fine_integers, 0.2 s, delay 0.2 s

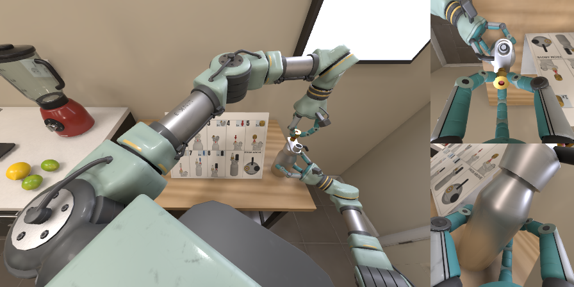R 595 -11 895, 20 98 2, 98 -20 -1, 63, tips 0 -60 146, 15 24 143, -18 25 143. L 601 1 1052, 0 0 -100, -87 49 0, 22, tips 0 17 146, 17 -10 146, -17 -10 146. Base. Head 33 47. Camera 93 42 1424, 57 37 -73, 54 -84 0
59498,-1146,89537,-13505,-10840,-13546,6326,0,-5975,14623,1550,2432,14291,-1760,2466,14315,60059,94,105191,-15867,27101,-58,2167,0,1714,14616,1716,-1002,14575,-1676,-994,14613,0,0,0,5711,8203

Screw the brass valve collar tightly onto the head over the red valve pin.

59404,-1146,89027,-13552,-10943,-13559,4822,50,-3926,14574,1800,1180,14241,-2207,865,14214,59980,104,103955,-15871,27100,-55,711,0,-300,13515,-782,458,12964,884,479,13000,2,4,1,5702,8206
